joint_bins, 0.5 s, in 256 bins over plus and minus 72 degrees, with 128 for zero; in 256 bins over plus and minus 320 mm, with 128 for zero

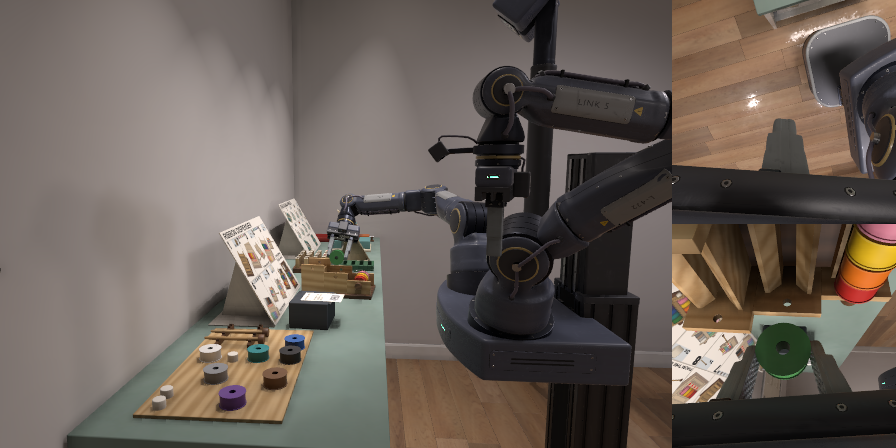R joints 77 64 76 62 145 -89 -108, 463 -466 142, 16 69 -70, -99 9 -14, 49. L joints -22 -44 -21 122 -35 100 -19, 152 362 323, 0 0 -100, -34 -94 0, 0. Torso joints 541. Base. Camera 325 1040 444, 9 -99 -13, -100 -9 0

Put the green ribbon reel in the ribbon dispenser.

128 130 127 127 126 129 126 90 128 128 128 128 128 128 128 1 128 128 128 128
